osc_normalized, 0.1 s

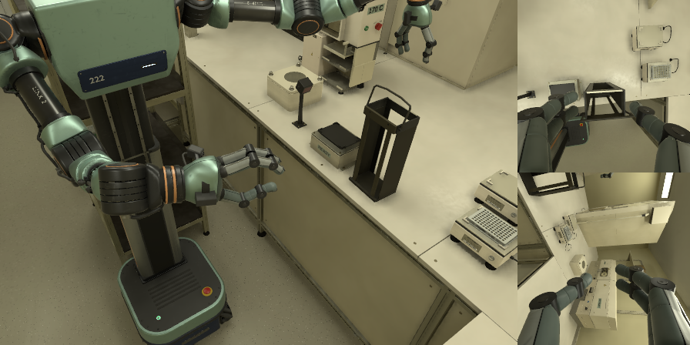R 697 65 561, 29 94 -15, 8 13 99, 33, tips 0 -25 146, 12 24 147, -12 25 146. L 426 768 497, 11 16 -98, 99 -14 9, 72, tips 0 45 145, 12 -44 146, -12 -44 146. Camera 1095 -219 1008, -62 41 -67, 55 84 0

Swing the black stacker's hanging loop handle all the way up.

[0.000, 0.000, 0.000, 0.000, 0.000, 0.000, 0.47, 0.000, 0.000, 0.000, 0.000, 0.000, 0.000, 0.000, 0.000, 0.000, 0.000, 0.000, 0.000, 0.000, 0.000, 0.000, -0.19, 0.000, 0.000, 0.000, 0.000, 0.000, 0.000, 0.000, 0.000, 0.000]
